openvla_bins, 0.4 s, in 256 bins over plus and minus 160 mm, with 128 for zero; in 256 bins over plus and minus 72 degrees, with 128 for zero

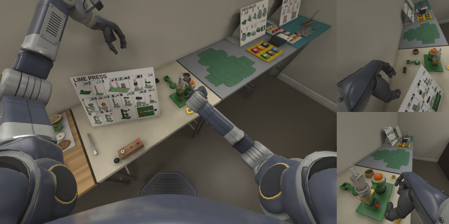R 138 -107 727, -31 1 95, 83 -49 27, 32, tips 16 14 108, 16 80 109, 6 44 74, -10 40 66, -22 39 60. L -229 -298 579, 19 64 74, -36 75 -56, 42, tips 15 -19 124, 24 -75 125, 6 -75 125, -10 -41 66, -22 -39 60. Base. Head 0 58. Camera 700, 0 -53 -85

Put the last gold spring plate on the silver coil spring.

129 173 168 135 136 152 86 128 128 128 128 128 128 128 128 128 128 128 128 128 128 128 128 128 128 128 128 128 111 128 128 128 128 128 128 128 128 128 128 128 128 128 128 128 128 128 128 128 128
